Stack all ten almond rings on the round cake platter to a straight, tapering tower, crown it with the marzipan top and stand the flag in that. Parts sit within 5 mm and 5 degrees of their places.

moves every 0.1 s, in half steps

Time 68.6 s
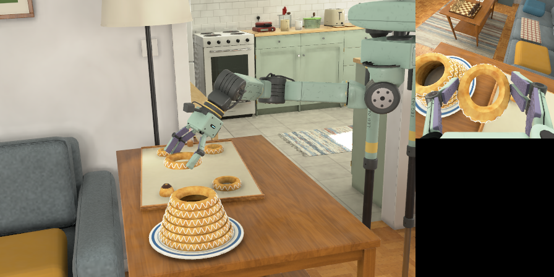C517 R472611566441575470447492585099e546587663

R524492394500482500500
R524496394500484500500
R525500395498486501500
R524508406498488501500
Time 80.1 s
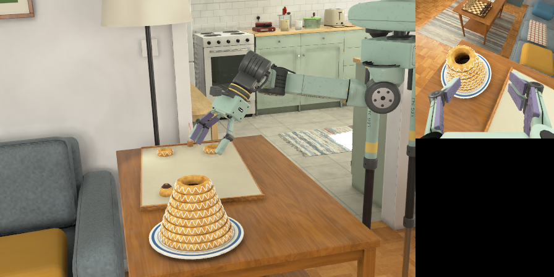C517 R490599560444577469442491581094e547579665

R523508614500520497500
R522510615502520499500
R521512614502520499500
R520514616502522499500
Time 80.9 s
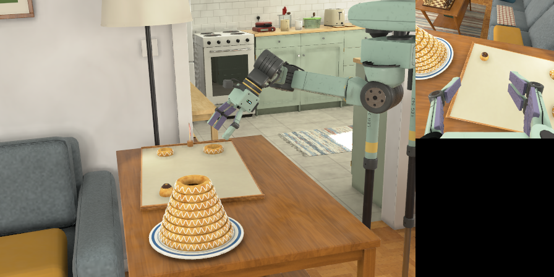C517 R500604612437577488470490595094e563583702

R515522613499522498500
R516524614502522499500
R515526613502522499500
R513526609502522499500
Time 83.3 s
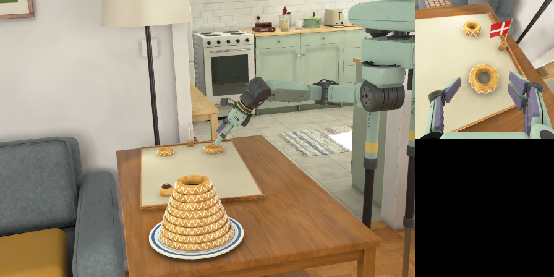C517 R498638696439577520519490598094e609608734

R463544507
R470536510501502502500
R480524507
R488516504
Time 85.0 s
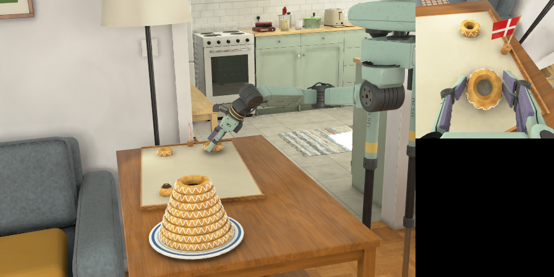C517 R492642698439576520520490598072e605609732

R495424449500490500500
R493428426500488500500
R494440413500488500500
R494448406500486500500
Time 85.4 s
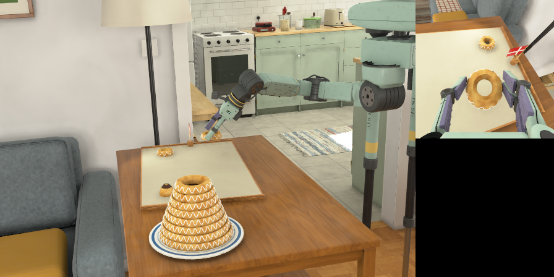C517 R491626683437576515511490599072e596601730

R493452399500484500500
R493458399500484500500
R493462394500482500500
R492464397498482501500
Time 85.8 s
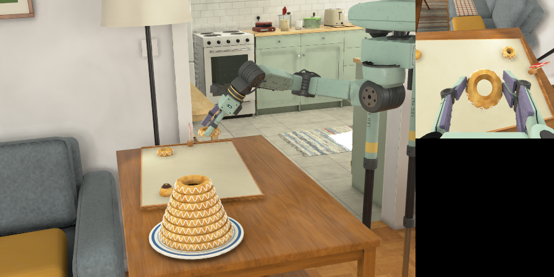C517 R489618664436577509501489599072e583595723

R492466397498482501500
R493468394500480500500
R494470396500480500500
R495470390500478500500
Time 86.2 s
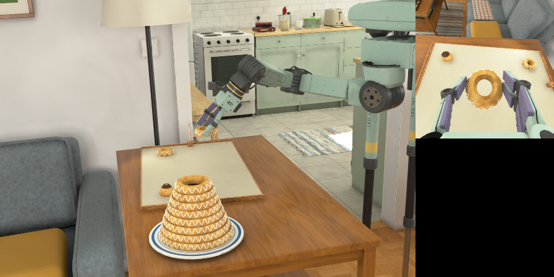C517 R488611641436577500487490599072e571589713

R493472391500480500500
R493476394498480501500
R493476391498478501500
R493476391500478500500
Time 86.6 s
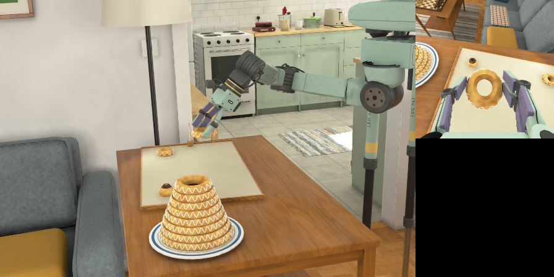C517 R486604615437577488470490595072e561585700

R493478389500480500500
R493480389498480501500
R493482391498480501500
R493482391498480501500
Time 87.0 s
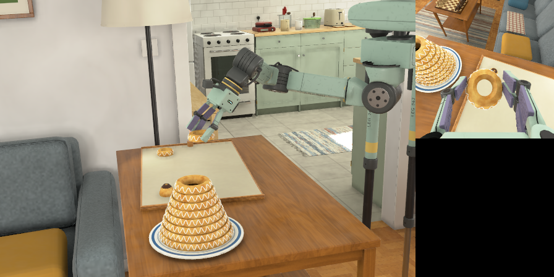C517 R485600594439577480458490590072e552581684

R493486389498480501500
R495490390500480500500
R493490391500482503500
R493492391500484503500
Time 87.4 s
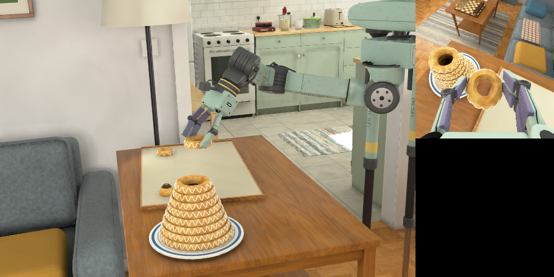C517 R483597567443577471444490582072e547578666

R493498391498484501500
R492504390498484501500
R493512394498486501500
R495520408500488500500
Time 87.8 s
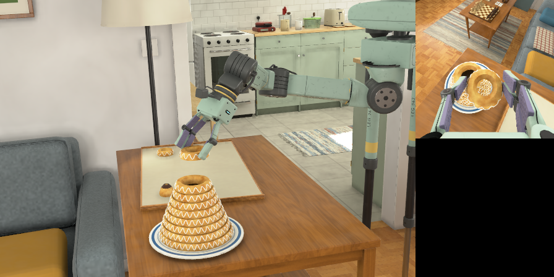C517 R482598544447577464435490575072e546577646

R495528425498490501500
R496532451500494503500
R497530475500496503500
R497522492
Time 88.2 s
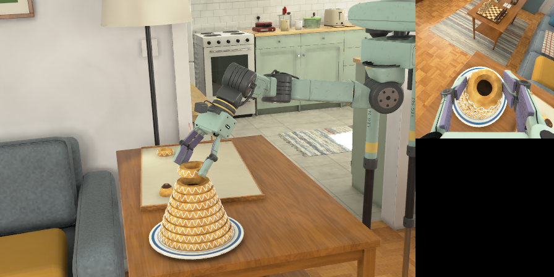C517 R481604532449577462431490572072e546580636

R497516500
R500512503
R501510502
hold
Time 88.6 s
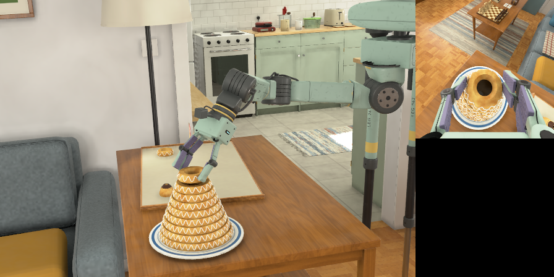C517 R481607532448576461431490571072e546582637

hold
hold
R500504500
R498508501
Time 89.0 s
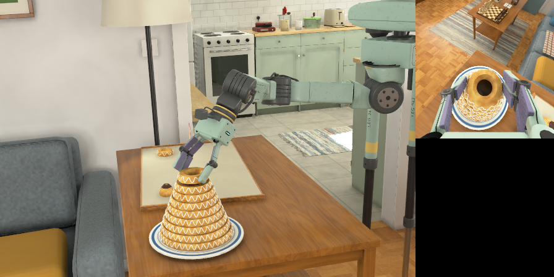C517 R481608532448576461431490571072e546582637

R498510501
R500506500500500500515
hold
hold
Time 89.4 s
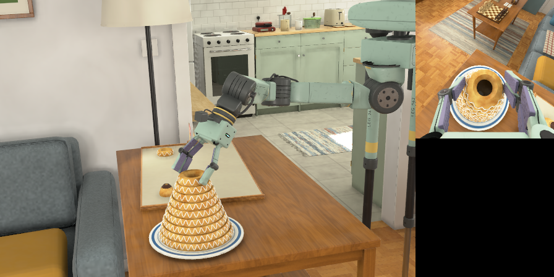C517 R481609532448576461431490572081e546583637

hold
hold
hold
R500496500
R508476504
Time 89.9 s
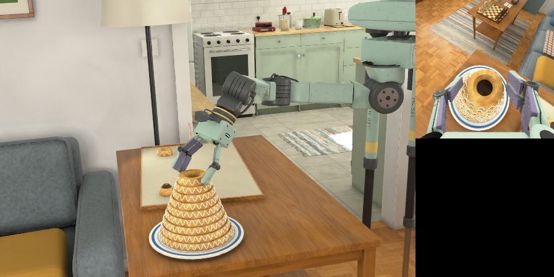C517 R481609532448576461431490572087e546582637

R515454514
R517444540500506500500e500482534
R513448569500512500500
R505464595500516500500
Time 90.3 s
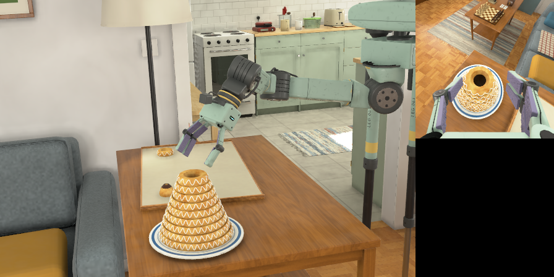C517 R484598540446576463434490574087e546578644

R499482607502516499493
R493498614502518499500
R489504611502520499500
R488510613502522499500
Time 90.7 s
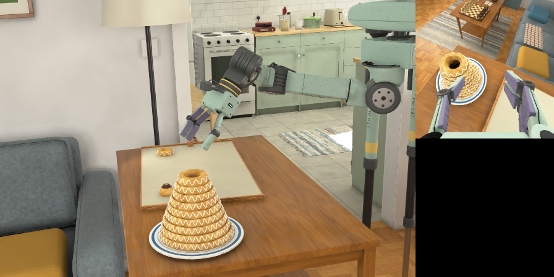C517 R483596563442576471444489582080e547577662

R487512615502524499500
R485516615500524500500
R485518612500524500500
R484522611502526499500
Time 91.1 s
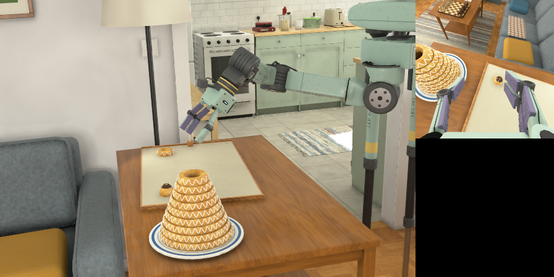C517 R480598584438575480458489590080e551579679

R485522612503528500500
R484522611501526502500
R482522612500526500500
R482524612502526499500
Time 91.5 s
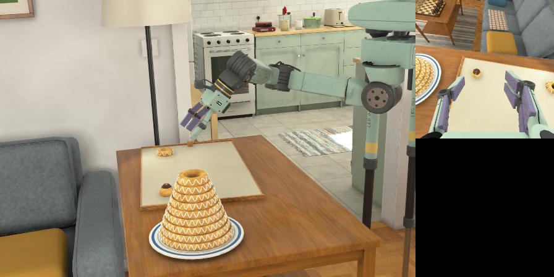C517 R477603611434575494478489597080e556582693

R481526607503526500500
R480528608501528502500
R480528606500526500500
R480530608500526500500
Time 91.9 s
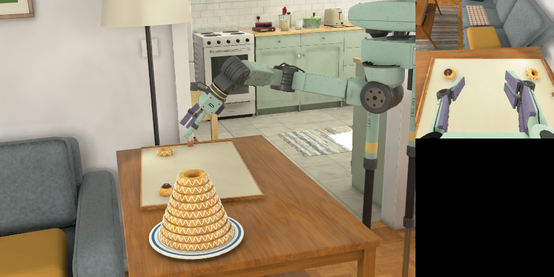C517 R473609634434575507497488599080e562585703

R477532608501526502500
R477532605501524502500
R476534606501524502500
R475536605502522499500
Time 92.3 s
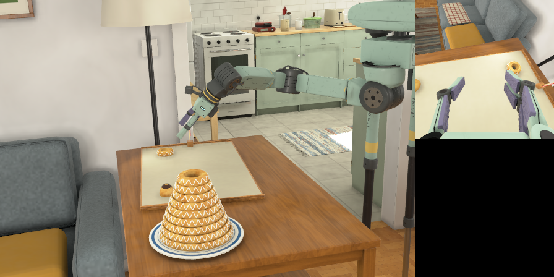C517 R468616658436574519516488598080e568589710

R474538600502520499500
R471542600501520502500
R470546596501520502500
R468544582501516502500
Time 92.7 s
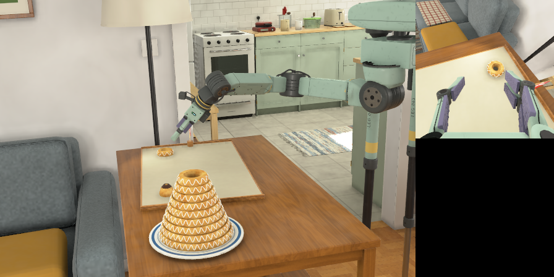C517 R462624677439574528528487595080e571593713

R468542565501512502500
R473536544501508502500
R479526525500506500500
R485516511
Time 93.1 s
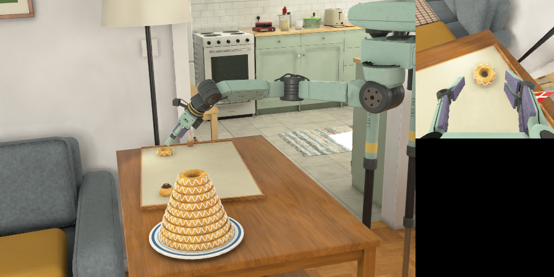C517 R456633690442574533537487592080e570596712

R489512505
R494510502
R496506501
hold
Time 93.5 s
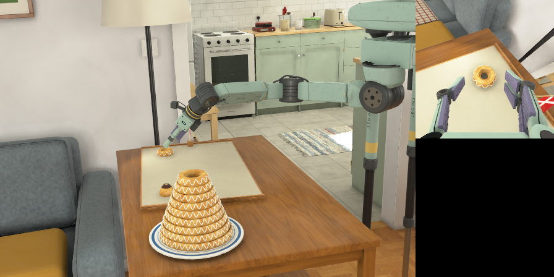C517 R454635691442574534537487592080e570597711

hold
hold
R483518507500500503500
R469538515
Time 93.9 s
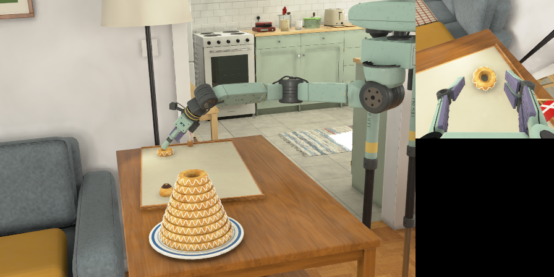C517 R452638692441574534537488592080e569598711

R467544516
R472536516
R479526512
R486516508
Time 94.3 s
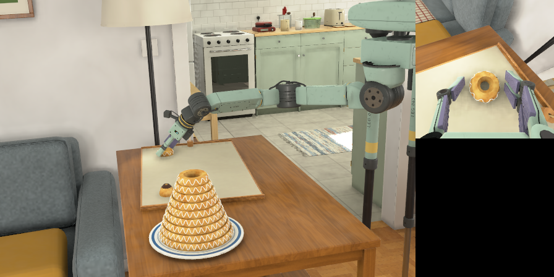C517 R446645695441574533537488592080e567601707

R494506502
hold
R500500500
R501502502500500500476
hold
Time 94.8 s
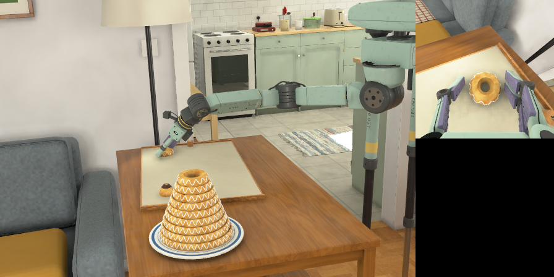C517 R446645695441573534537488592080e566602707

R500500500
hold
hold
hold
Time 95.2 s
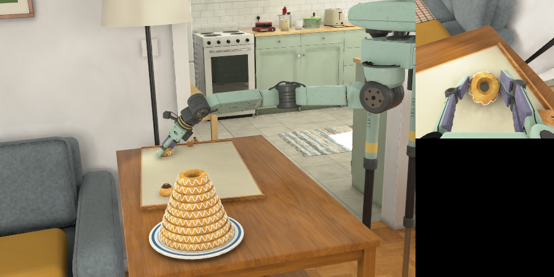C517 R446645695441574534537488592062e566602707

hold
hold
R500496500
R500478500
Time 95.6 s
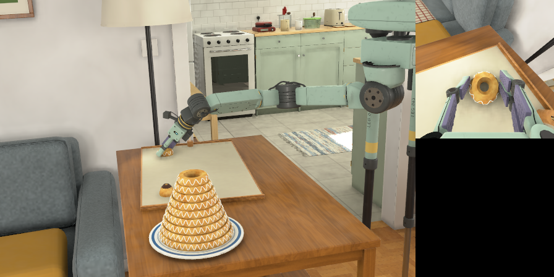C517 R446645695441574534537488592060e566602707

R502456496
R505436476500494500500
R509424451500490500500
R514424428500488500500
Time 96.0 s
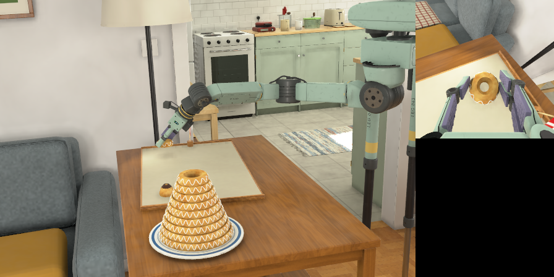C517 R447632690440573531533488593059e566596707

R518436413502486499500
R520446404500484500500
R520452402500482500500
R522456400500482500500
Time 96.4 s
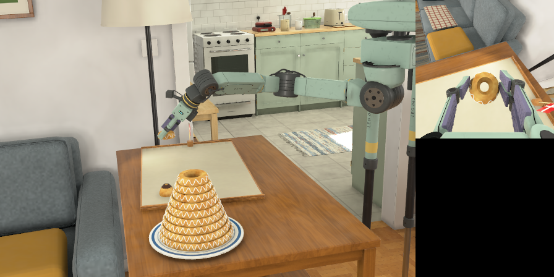C517 R451620670436573524523487597059e564590705

R520458399500480500500
R521460396499480498500
R521462396499480498500
R523466395500478500500
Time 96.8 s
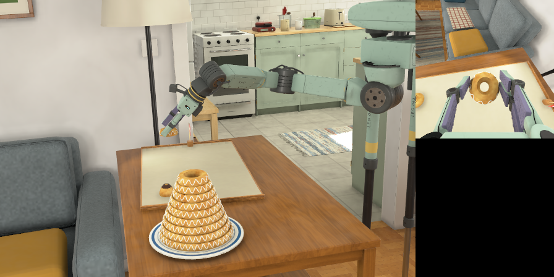C517 R455612651434573516510488599059e560585700

R523466395500478500500
R522470398500478500500
R523470395500478500500
R523472392500478500500
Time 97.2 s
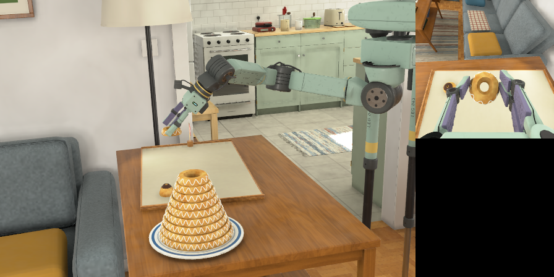C517 R461604626432573504492487599059e556582692

R523472392500478500500
R523474392500476500500
R523476395500476500500
R523478395498478501500
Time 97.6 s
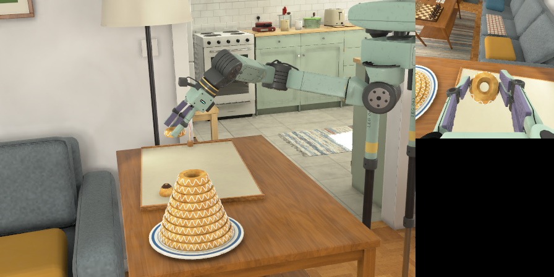C517 R466599602432573493475487596059e552578681

R524480394497478500500
R523480392500478500500e483496439
R525482391500478500500
R525486391500480500500
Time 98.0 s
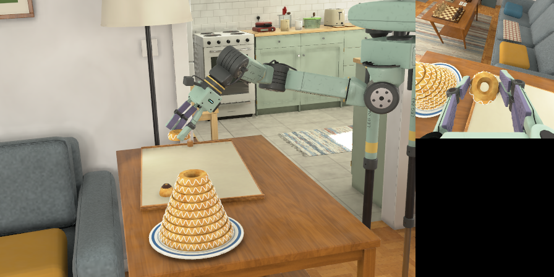C517 R471595579435574482460487591059e548577668

R524486394498482501500
R526490392498482501500
R525494391500482500500
R525500391500482500500
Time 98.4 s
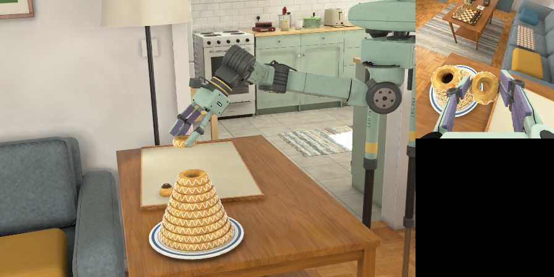C517 R476593555438574473448487585059e546575652

R524508396498484501500
R520518409498486501500
R516526424498490501500
R511530450498492501500
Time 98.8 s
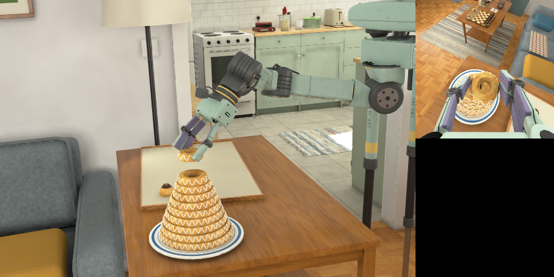C517 R480595537441574467440487579059e547576637

R506528474
R501522492500498500500
R502516496500498500500
R500512500
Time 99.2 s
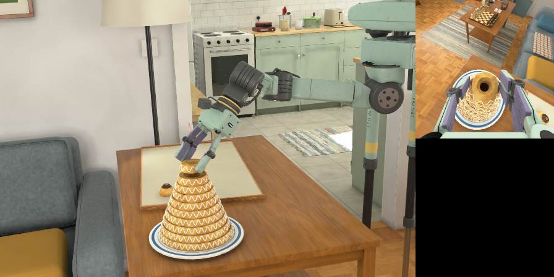C517 R481601532442573465438487577059e547578636

R498508501
hold
R500502500
hold
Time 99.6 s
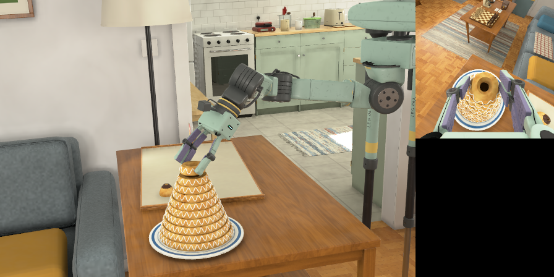C517 R481602532442573465438487577059e546579636

hold
R501504502
R500508503
R498510501
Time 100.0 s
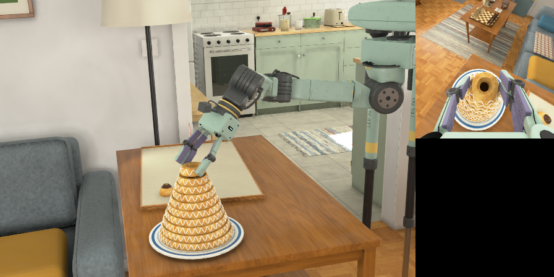C517 R481603532442573465438487577059e546579636

R498506501500500500516
hold
hold
hold
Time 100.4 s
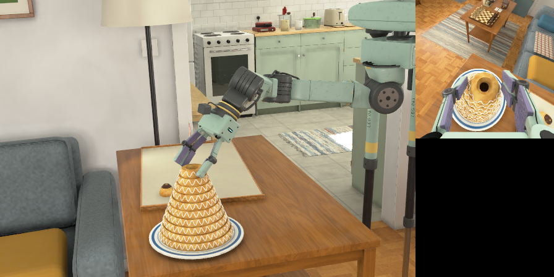C517 R481604532442573465438487577073e546580636

hold
hold
R503496500
R510478503
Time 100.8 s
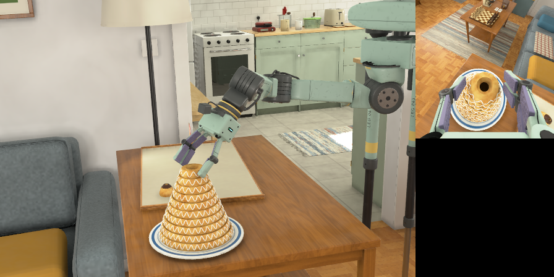C517 R482603532442573465438487577076e546580636

R516460508
R520452530500502500500
R518458556502504499500
R510482582503504500500
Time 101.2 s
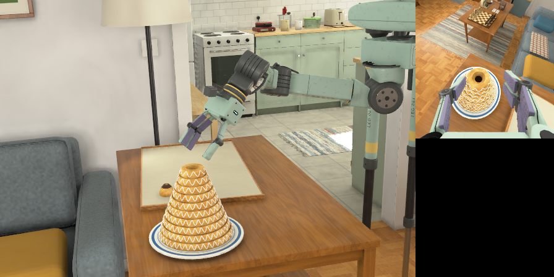C517 R485595539441573466439487578076e546575642

R500510596503506500486
R492530602502508499500
R488538600502508499500e503532586
R484544598502506499500
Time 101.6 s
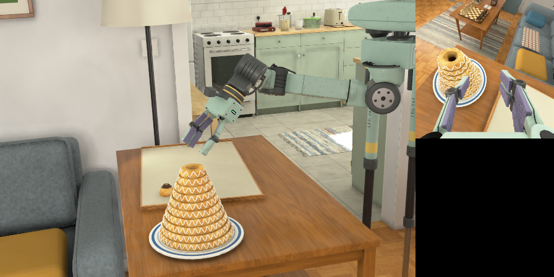C517 R484600562439573470444486581062e546579661

R482548595502508499500
R481552593503508500500
R479554590503508500500
R476558586503508500500
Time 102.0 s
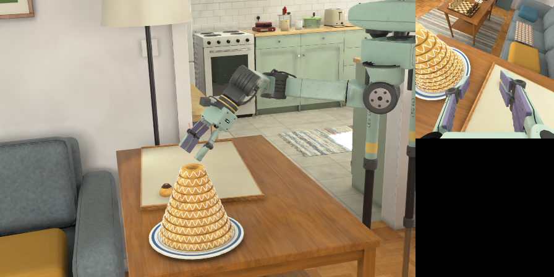C517 R479611582437573475448484584062e549586678

R474562583503508500500
R469566577502508499500
R466566569502506499500
R466562552503504500500
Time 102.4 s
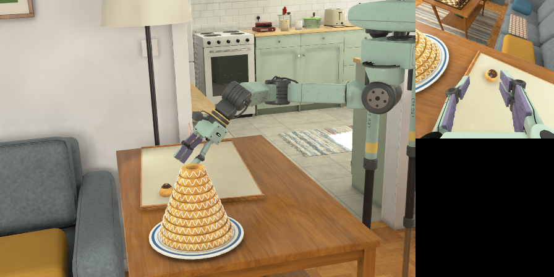C517 R474623596436574478452483586062e554594689

R466554535503504500500
R472540516
R480528502500502500500
R488516497
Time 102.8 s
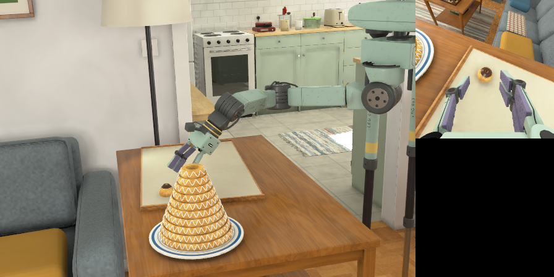C517 R467633600435574481454483587062e554598689

R490510497
R493506500
R496506501
hold
